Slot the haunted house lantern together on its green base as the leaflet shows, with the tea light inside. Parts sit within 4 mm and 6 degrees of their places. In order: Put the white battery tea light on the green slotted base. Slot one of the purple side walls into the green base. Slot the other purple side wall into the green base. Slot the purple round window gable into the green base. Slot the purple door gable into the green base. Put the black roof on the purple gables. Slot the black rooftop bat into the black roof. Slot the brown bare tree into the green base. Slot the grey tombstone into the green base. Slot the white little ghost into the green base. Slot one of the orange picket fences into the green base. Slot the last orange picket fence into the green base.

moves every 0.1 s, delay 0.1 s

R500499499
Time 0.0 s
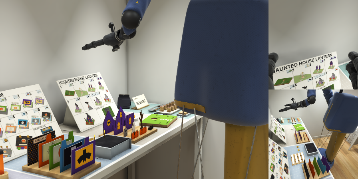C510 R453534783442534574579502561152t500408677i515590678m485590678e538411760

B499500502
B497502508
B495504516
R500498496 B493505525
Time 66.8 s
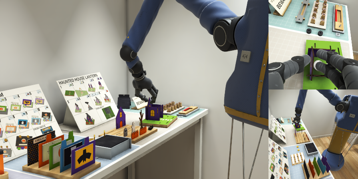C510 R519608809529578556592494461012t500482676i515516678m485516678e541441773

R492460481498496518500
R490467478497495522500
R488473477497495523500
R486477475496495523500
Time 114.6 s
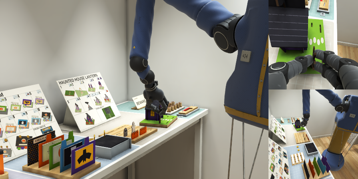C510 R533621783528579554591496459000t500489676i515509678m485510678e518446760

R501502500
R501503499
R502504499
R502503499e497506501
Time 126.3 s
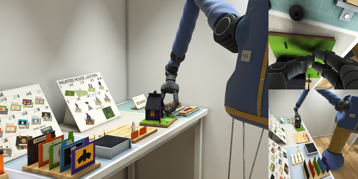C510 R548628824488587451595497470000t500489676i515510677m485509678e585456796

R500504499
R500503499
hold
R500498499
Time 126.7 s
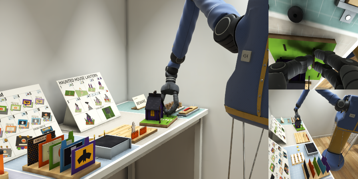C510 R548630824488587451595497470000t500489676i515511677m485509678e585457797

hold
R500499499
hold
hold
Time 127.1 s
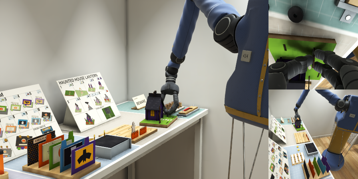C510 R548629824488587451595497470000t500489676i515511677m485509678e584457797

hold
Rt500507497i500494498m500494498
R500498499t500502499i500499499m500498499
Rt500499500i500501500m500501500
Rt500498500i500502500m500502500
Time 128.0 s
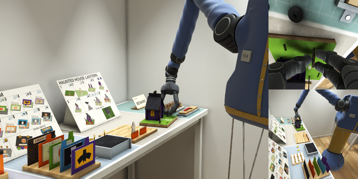C510 R548629824488587452595497470008t500484676i515515678m485514678e585457797

Rt500498500
R500498499
R500495499
R500487499
R501477499
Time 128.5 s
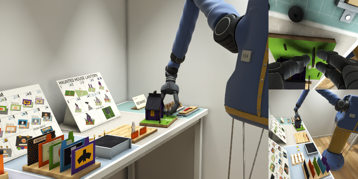C510 R548629824488587452595497470012t500482676i515517678m485517678e585457796

R502464498502500500500
R503455495506501500500
R506452492513502500500
R508456487519503500500
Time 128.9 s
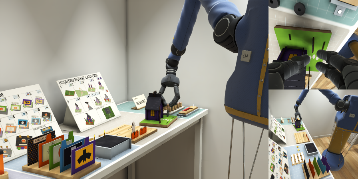C510 R548615823487589455595498469012t500482676i515517678m485517678e587444790

R509465483522503500500
R508476480523503500500
R507484478523504501500
R504488473523504502500
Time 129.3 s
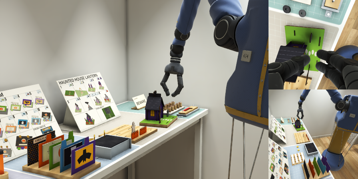C510 R552601818486598486594508466012t500482676i515517678m485517678e587419773

R500490463522504502500
R494492453519504502500
R485495447511504503500
R476499445503504503500
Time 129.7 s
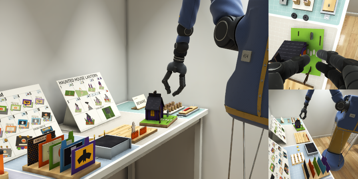C510 R552597803483597518591522465012t500482676i515517678m485517678e585407760

R470502447499503503500
R467504450497502503500
R464504451495502503500
R462505453492501502500
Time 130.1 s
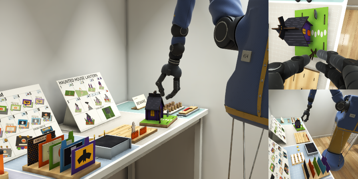C510 R539598781480596520588527461012t500482676i515517678m485517678e578406758

R459505455489501500500
R457507457486501499500
R457508460485501496500
R456510461485501494500e471522512
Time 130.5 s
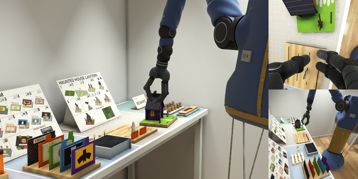C510 R522601762480598507587521455012t500482676i515517678m485517678e569410759

R455513463486500492500e465528514
R458518465487500491500e463534517
R465522472490501492500e464537517
R476524480494501494500
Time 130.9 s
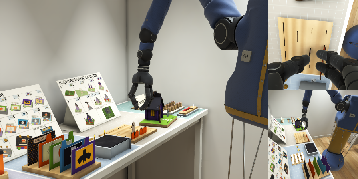C510 R503607745492599487588501452012t500482676i515516678m485517678e555420764

R489521490497501497500
R498515496
R502507499
hold
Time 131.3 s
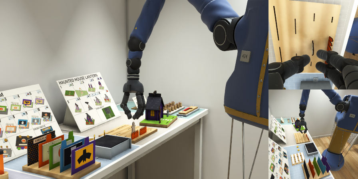C510 R496617740498598481587492451012t500482676i515516678m485517678e546431769

R501499500
hold
hold
hold
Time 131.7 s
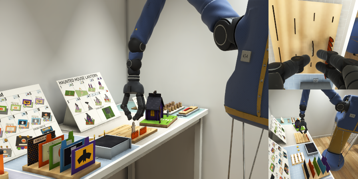C510 R496617740498598481587493451012t500482676i515516678m485517678e546432769

R502498500
hold
R502498500
hold
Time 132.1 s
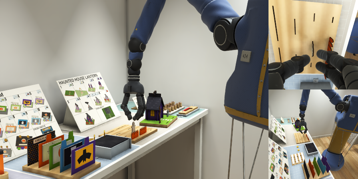C510 R497617740498598481587493451012t500482676i515516678m485517678e546432769

hold
R501505499
R501513499
R501519499
R501520500
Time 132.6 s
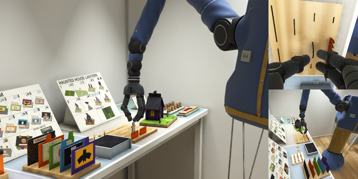C510 R497620740498598481587493451012t500482676i515516678m485517678e545435771

R501517500
R501512499t500504500i500497500m500496500
R502506499i500496500m500495500
Rt500504500m500495500
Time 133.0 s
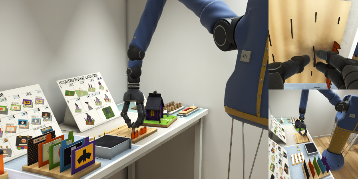C510 R496628740498598481587492451011t500482676i515516678m485516678e542442774

Rt500504500i500496500m500495500
Rt500504500i500496500m500495500
Rt500504500i500496500m500495500
Rt500499500i500496500m500500499
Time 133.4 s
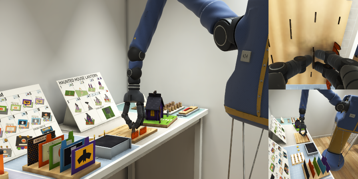C510 R497629740498598481587493451001t500487677i515511678m485511678e541442774

Rt500503498i500498499m500497498
R501494499t500508497i500496498m500493497e498498498
R501488499t500513494i500493496m500490496
R501480499i500492496m500490496
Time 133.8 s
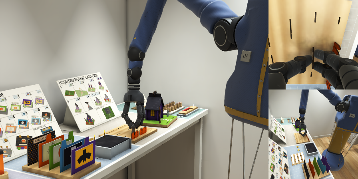C510 R497628740498598481587493451000t500488676i515510678m485509678e541442774

R501473500
R499461506502500502500
R497453513505500504500t500511495e521461479
R492451524510500508500e523458476
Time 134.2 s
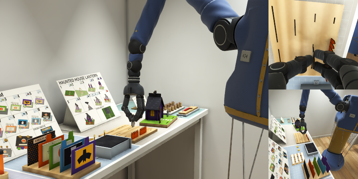C510 R496617741496598483587495451000t500489676i515510677m485509678e547431769

R489454535515500512500e524463477
R488460544518500514500e521470481
R489466548519500515500e516478484
R490471551521500514500
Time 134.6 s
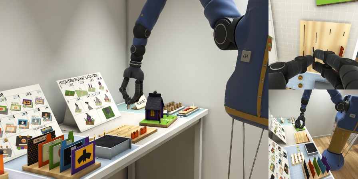C510 R491598756481598502586518452000t500489676i515510677m485509678e557414758

R492474553522500513500
R495476555521500511500
R499479558520501509500e500500501
R503481560516501505500e500502502
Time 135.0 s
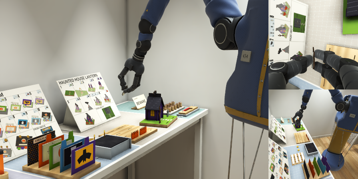C510 R487587779463588530580546462000t500489676i515510677m485509678e562408754

R508484561511500501500e503503505
R517489560508500498500e505504507
R526493558507500496500e504505508
R535500551502500493500e506506509
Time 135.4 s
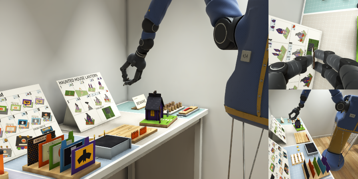C510 R490580806461581545579554471000t500489676i515510677m485509678e565407754

R542505544496500490500e507506511
R543510534488499488500e507508513
R540513525482498486500
R537516517479498486500
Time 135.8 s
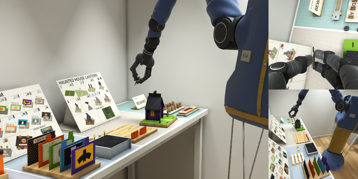C510 R506583825472588539586541469000t500489676i515510677m485509678e569408757

R534518512478498487500
R533522508478498488500
R531528506478498489500
R529538503478498491500
